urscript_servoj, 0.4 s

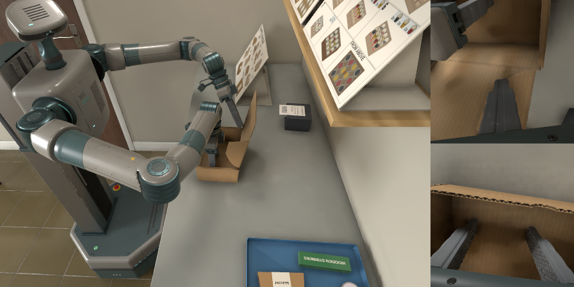R joints 86 28 -92 103 -96 87 -99, 588 -98 15, 2 0 -100, 11 99 0, 79. L joints 83 26 -75 100 -110 74 -107, 693 -7 141, 38 -38 -84, 9 92 -38, 0. Torso joints 610. Base. Camera 644 -861 845, -5 72 -69, 100 2 -5
servoj([1.4944, 0.4930, -1.6011, 1.7934, -1.6683, 1.5178, -1.7304]) # right
rq_move(97) # right
servoj([1.4514, 0.4494, -1.3059, 1.7534, -1.9117, 1.2948, -1.8709]) # left
rq_move(255) # left
set_torso([0.610])
set_base([0.000, 0.000, 0.0000])

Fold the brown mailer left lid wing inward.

servoj([1.4809, 0.4939, -1.6128, 1.7939, -1.6882, 1.5066, -1.7287]) # right
rq_move(96) # right
servoj([1.4657, 0.5374, -1.3041, 2.0040, -1.8428, 1.4044, -1.7369]) # left
set_torso([0.609])
set_base([0.000, 0.000, -0.0003])
